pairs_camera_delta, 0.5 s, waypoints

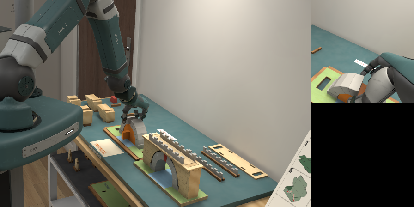R -82 59 1625, -26 74 62, 87 -11 49, 37, tips 15 11 124, 15 82 125, 7 43 70. Base. Camera 732, 7 -94 -35

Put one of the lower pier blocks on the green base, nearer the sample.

position x=+0 y=-21 z=-17 rotation rx=-1.7 ry=-2.1 rz=-2.6 grip=+3 thumb thumb_x=+0 thumb_y=-2 thumb_z=+0 index index_x=+0 index_y=+2 index_z=+0 middle middle_x=+0 middle_y=+0 middle_z=+4
